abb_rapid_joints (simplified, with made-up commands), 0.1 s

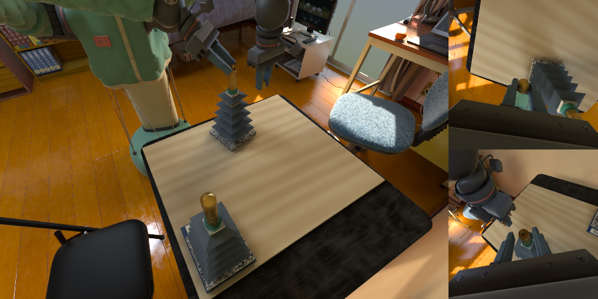R joints 120 0 -102 105 -104 37 58, 592 418 1029, 32 67 -67, 90 -43 0, 37. L joints -5 133 -8 120 -56 59 47, 574 533 942, 0 0 -100, 46 -89 0, 23. Torso joints 488. Camera 1132 311 1319, -63 9 -77, 19 98 -4
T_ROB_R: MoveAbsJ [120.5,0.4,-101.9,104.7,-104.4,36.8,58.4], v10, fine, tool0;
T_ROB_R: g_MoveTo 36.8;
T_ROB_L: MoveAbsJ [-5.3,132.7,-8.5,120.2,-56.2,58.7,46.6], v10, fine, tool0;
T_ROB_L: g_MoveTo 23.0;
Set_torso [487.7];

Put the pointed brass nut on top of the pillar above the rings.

T_ROB_R: MoveAbsJ [120.7,1.6,-102.2,108.9,-111.8,39.4,68.1], v200, fine, tool0;
T_ROB_L: MoveAbsJ [-2.6,133.4,-6.8,119.8,-53.7,62.5,55.3], v300, fine, tool0;
T_ROB_L: g_MoveTo 18.2;
Set_torso [488.5];
